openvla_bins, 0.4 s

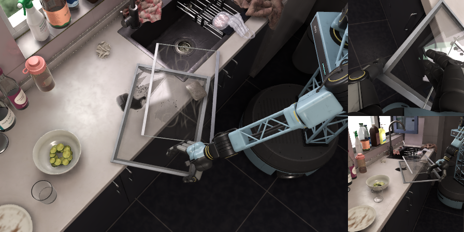R 29 206 1514, -61 36 71, -39 -91 12, 100, tips 0 -65 176, 30 58 178, 0 58 178, -30 67 177. Camera 2289, 3 -44 -90

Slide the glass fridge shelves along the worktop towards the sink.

162 112 138 129 120 111 164 128 128 128 128 128 128 128 128 128 128 128 128
